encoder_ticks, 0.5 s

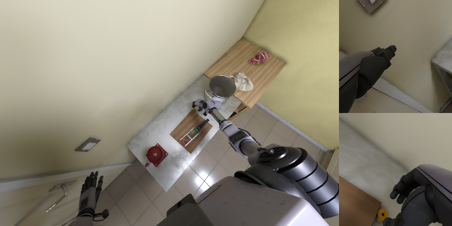R joints 1 25 64 52 -37 -41, 424 -451 70, 0 0 -100, 97 24 0, 35, tips 15 22 124, 23 72 125, 5 72 125, -11 40 66, -27 38 59. L joints -55 48 131 -3 -40 50, 255 371 280, 0 0 -100, -100 0 0, 29, tips 55 -104 74, 30 -143 97, 5 -154 102, -20 -144 97, -44 -119 89. Torso joints 778. Base. Head -32 69. Camera 208 -30 1006, 31 -19 -93, -53 -85 0
2064,2331,2780,2638,1632,1582,35,15,22,124,23,72,125,5,72,125,-11,40,66,-27,38,59,1419,2598,3539,2016,1598,2622,29,55,-104,74,30,-143,97,5,-154,102,-20,-144,97,-44,-119,89,778,0,0,2048,1685,2831

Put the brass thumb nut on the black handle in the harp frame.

2135,2313,2643,2707,1658,1462,34,15,22,124,23,72,125,5,72,125,-11,40,66,-27,38,59,1419,2600,3539,2017,1599,2623,29,55,-104,74,30,-144,96,5,-153,102,-21,-144,97,-44,-122,86,778,0,0,2048,1685,2831
